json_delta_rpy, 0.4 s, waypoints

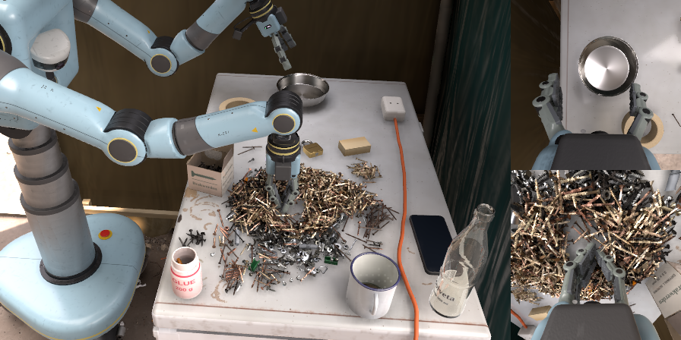R 674 -255 11, 3 1 -100, -100 -2 -3, 0. L 676 241 109, 51 0 -86, 0 -100 0, 104. Camera 659 -1060 743, -4 78 -63, 100 7 2

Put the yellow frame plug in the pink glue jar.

{"right": {"position": {"x": -12.8, "y": -0.1, "z": -4.0}, "rotation": {"roll": 0.0, "pitch": 0.8, "yaw": 0.0}}, "left": {"position": {"x": 0.0, "y": -0.3, "z": 0.3}}}
